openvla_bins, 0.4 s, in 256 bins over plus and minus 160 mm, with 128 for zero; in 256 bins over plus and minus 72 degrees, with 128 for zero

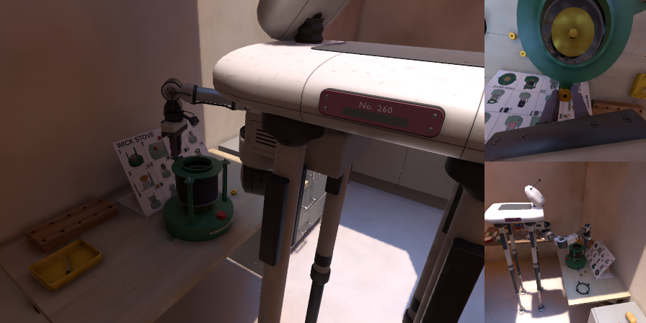R -236 -35 1144, -4 90 44, -27 42 -87, 23. Base. Camera 725, 3 -90 -44

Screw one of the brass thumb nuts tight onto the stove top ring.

128 132 131 128 128 128 0 128 128 128
